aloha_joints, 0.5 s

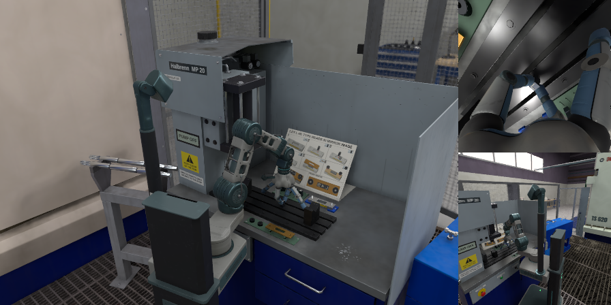R joints -2 25 15 119 0 47 -9, 531 -122 44, -1 1 -100, 97 -23 -1, 10, tips 0 -14 157, 119 0 143, 0 14 157, -119 0 142. Torso joints 572. Base. Camera -967 -645 1034, 80 43 -42, 46 -89 -4
[-0.042, 0.444, 0.258, 2.076, -0.005, 0.815, -0.162, 0.06, 0.000, -0.014, 0.157, 0.119, 0.000, 0.143, 0.000, 0.014, 0.157, -0.119, 0.000, 0.142, 0.572, 0.000, 0.000, 0.000]

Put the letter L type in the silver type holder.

[-0.014, 0.427, 0.174, 1.951, -0.006, 1.025, -0.171, 0.00, 0.000, -0.003, 0.151, 0.106, 0.000, 0.152, 0.000, -0.002, 0.147, -0.106, 0.000, 0.151, 0.572, 0.000, 0.000, 0.001]
